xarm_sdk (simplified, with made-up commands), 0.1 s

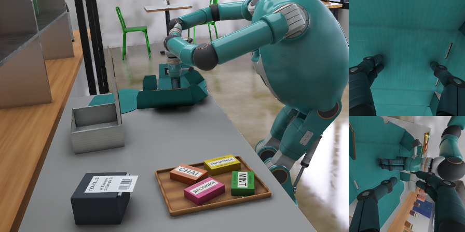R 497 -83 167, 6 88 -47, -8 48 88, 39, tips 0 -29 145, 12 27 147, -12 27 147. L 497 39 18, 1 -1 -100, 1 100 -1, 101, tips 0 59 146, 12 -58 146, -12 -58 146. Base. Camera 443 1693 550, 4 -93 -35, -100 -1 -8
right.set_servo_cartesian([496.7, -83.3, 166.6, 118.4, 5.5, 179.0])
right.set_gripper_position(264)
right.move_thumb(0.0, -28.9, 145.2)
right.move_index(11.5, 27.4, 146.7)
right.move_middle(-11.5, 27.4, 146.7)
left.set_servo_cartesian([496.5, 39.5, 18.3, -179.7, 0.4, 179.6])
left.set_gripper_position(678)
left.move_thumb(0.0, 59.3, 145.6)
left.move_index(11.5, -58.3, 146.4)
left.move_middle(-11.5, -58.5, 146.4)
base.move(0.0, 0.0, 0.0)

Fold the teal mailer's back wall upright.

right.set_servo_cartesian([547.7, -83.8, 163.6, 118.5, 8.1, 178.5])
right.set_gripper_position(267)
right.move_thumb(0.0, -29.3, 146.0)
right.move_index(11.5, 27.7, 146.8)
right.move_middle(-11.5, 27.7, 146.8)
left.set_servo_cartesian([496.2, 40.0, 2.4, -179.8, 0.3, 179.6])
left.set_gripper_position(578)
left.move_thumb(0.0, 53.6, 147.3)
left.move_index(11.5, -60.7, 147.5)
left.move_middle(-11.5, -58.0, 146.5)
base.move(-0.1, 0.0, 0.0)
